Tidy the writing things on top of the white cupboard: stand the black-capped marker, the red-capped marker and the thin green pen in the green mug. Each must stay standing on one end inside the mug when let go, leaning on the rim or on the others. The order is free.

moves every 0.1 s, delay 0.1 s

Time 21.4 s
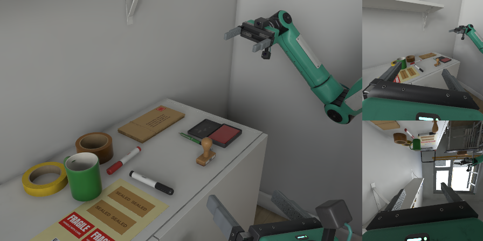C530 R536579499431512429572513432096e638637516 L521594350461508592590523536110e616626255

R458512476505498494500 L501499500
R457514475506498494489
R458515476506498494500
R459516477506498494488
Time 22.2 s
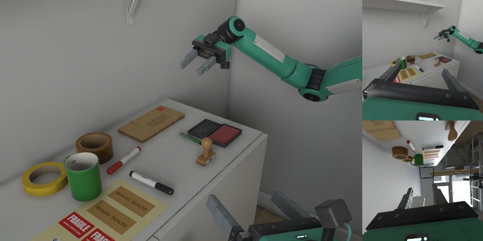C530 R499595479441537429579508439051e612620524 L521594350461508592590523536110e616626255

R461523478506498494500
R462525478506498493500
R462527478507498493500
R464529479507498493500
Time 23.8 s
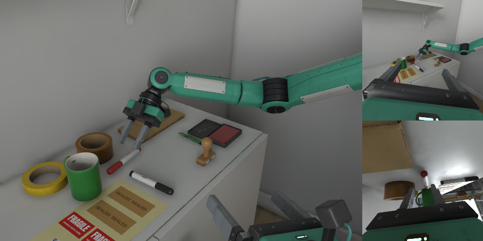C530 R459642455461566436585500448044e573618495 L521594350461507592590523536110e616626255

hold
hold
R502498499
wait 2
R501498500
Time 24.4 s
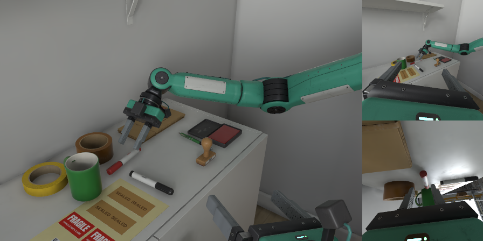C530 R459642455461566436585500447044e573618495 L521594350461507592590523536110e616626255

R502499500
R504501500
R504503500
R504503500
R504503500
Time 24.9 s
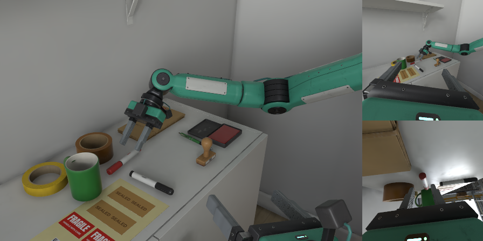C530 R460644455461566436585500447044e575619495 L521594350461507592590523536110e616626255

R504503500
R504503500
R504503500500499500500
R504503500
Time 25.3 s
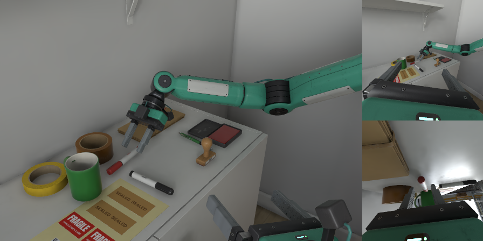C530 R462645455461566436585500448044e576620496 L521594350461507592590523536110e616626255

R504504500
R503504500
R502504500
R502504500500499500500
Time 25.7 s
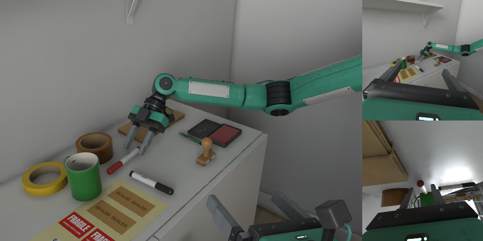C530 R463648455461566436586500448044e577621496 L521594350461507592590523536110e616626255

R502503500
R501502500
R501502499
R501502499
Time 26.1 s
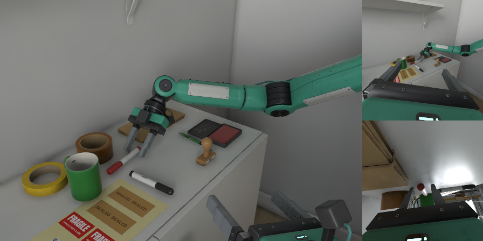C530 R463649456462566436586500449044e577622496 L521594350461507592590523536110e616626255

R501499499
hold
hold
hold
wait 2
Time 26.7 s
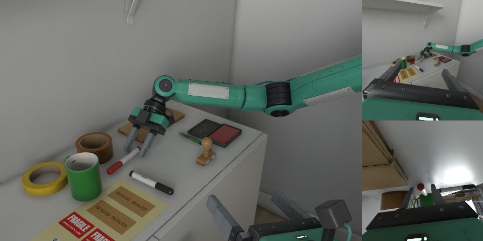C530 R463649456462566436586500449044e577622496 L521594350461507592590523536110e616626255

R501498500
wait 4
R501498500
hold
R501498500
hold
hold
R501499500500500500460
R501499500500500500460
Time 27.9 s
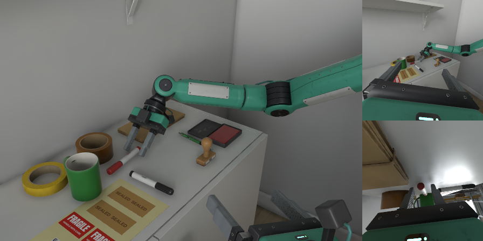C530 R463649456462566436586500449043e577621496 L521594350461507592590523536110e616626255

R501498500500500500460
R501498499500500500479
hold
hold
R501494500
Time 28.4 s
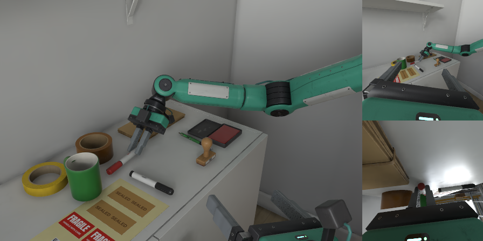C530 R463648456462567436586500449016e576621496 L521594350461507592590523536110e616626255

R501484499502499501500
R501477499505496503500
R501475498508491506500
R500474497510489507500
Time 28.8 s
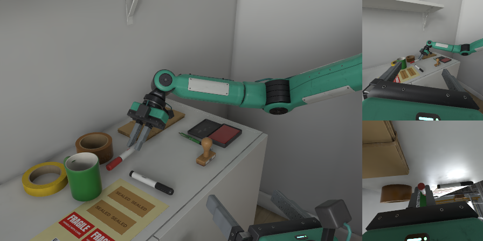C530 R463642455463569438588505453016e575618497 L521594350461507592590523536110e616626255

R499475496512489507500
R499477495512489508500
R499477494512488508500
R498477495512488507500
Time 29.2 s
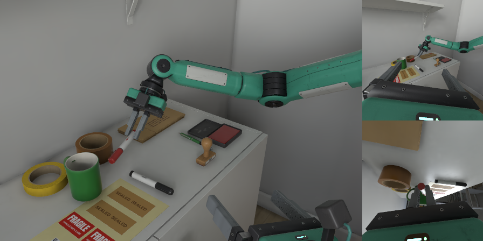C530 R462632454465575444593522471016e570612497 L521594350461507592590523536110e616626255

R498478494512488507500
R498479494511489508500
R498479493511489508500
R498480494511489507500
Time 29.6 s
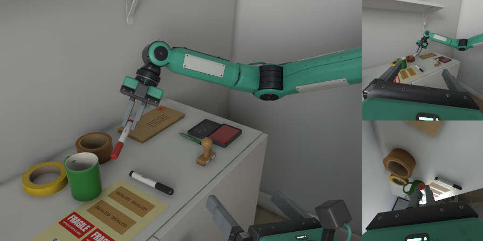C530 R460623451465580451593536494016e566605496 L521594350461507592590523536110e616626255

R498481493512489507500
R497481493512489508500
R497481493511489508500
R497481492511488508500
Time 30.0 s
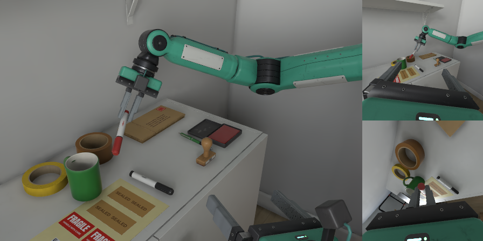C530 R459615448464584460587546517016e562600494 L521594350461507592590523536110e616626255

R497482492512489508500
R497483492512489508500
R497484493511489507500
R496483493511489507500
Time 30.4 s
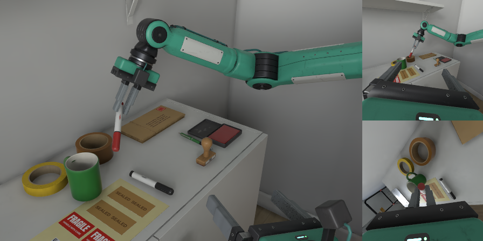C530 R457607445460586468577550540016e559595492 L521594350461507592590523536110e616626255

R496484492512489508500
R496485491512488508500
R496485491511488507500e494487495
R496485492511489508500
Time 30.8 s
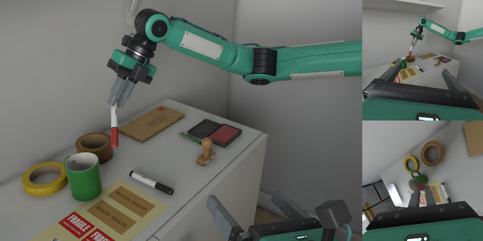C530 R454601441456586476562549561016e556590490 L521594350461507592590523536110e616626255

R496486492512489508500
R496487491512489508500
R496488492511489507500
R496489492511489507500
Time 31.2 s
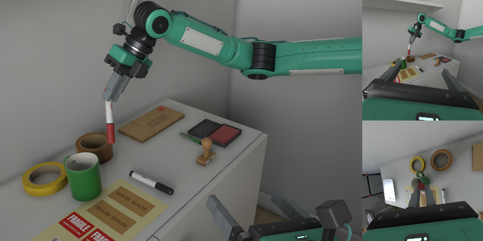C530 R452596438449584483544543579016e555586489 L521594350461507592590523536110e616626255

R496490491511489508500
R496492491512488508500
R496492491512488508500
R496493491511490508500
